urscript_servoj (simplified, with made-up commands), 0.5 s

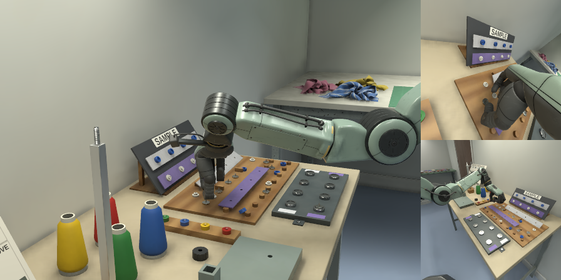R joints -20 43 62 -37 -96 74, 759 128 834, -1 0 -100, 49 -87 0, 18, tips 22 30 129, 23 83 131, 8 52 89, -13 48 80. Torso joints 575. Camera 345 1061 1272, 38 -88 -28, -92 -39 -1
servoj([-0.3575, 0.7455, 1.0738, -0.6402, -1.6809, 1.2925])
rq_move(214)
set_thumb([0.022, 0.030, 0.129])
set_index([0.023, 0.083, 0.131])
set_middle([0.008, 0.052, 0.089])
set_ring([-0.013, 0.048, 0.080])
set_torso([0.575])

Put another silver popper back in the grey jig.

servoj([-0.3598, 0.7411, 1.0630, -0.6454, -1.6646, 1.3119])
set_thumb([0.022, 0.030, 0.128])
set_index([0.023, 0.083, 0.130])
set_ring([-0.014, 0.048, 0.079])
